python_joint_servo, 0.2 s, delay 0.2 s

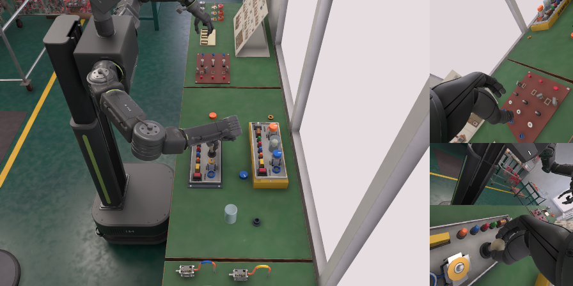R joints 90 59 -105 93 127 -77 -97, 442 -248 60, 0 0 -100, -52 85 0, 22, tips 13 22 104, 20 56 105, 5 56 106, -8 34 56, -18 33 50. L joints 126 102 -111 131 84 -70 17, 393 359 191, 0 0 -100, -97 26 0, 36, tips 13 -15 105, 20 -64 106, 6 -64 105, -9 -34 55, -18 -33 50. Torso joints 720. Base. Camera 451 -1184 1090, 0 68 -74, 100 1 1
right.servo_j([1.566, 1.030, -1.825, 1.624, 2.222, -1.337, -1.695])
right.gripper.move(0.022)
right.move_thumb(0.013, 0.022, 0.104)
right.move_index(0.020, 0.056, 0.105)
right.move_middle(0.005, 0.056, 0.106)
right.move_ring(-0.008, 0.034, 0.056)
right.move_little(-0.018, 0.033, 0.050)
left.servo_j([2.201, 1.782, -1.944, 2.292, 1.460, -1.215, 0.290])
left.gripper.move(0.036)
left.move_thumb(0.013, -0.015, 0.105)
left.move_index(0.020, -0.064, 0.106)
left.move_middle(0.006, -0.064, 0.105)
left.move_ring(-0.009, -0.034, 0.055)
left.move_little(-0.018, -0.033, 0.050)
torso.move(0.720)
base.move(0.000, 0.000, 0.000)

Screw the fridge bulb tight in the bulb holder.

right.servo_j([1.564, 1.133, -1.823, 1.729, 2.193, -1.144, -1.429])
right.gripper.move(0.017)
right.move_thumb(0.013, 0.024, 0.104)
right.move_index(0.020, 0.053, 0.105)
right.move_middle(0.005, 0.052, 0.105)
right.move_little(-0.018, 0.033, 0.049)
left.servo_j([2.201, 1.783, -1.943, 2.294, 1.460, -1.216, 0.291])
left.gripper.move(0.037)
left.move_thumb(0.012, -0.014, 0.105)
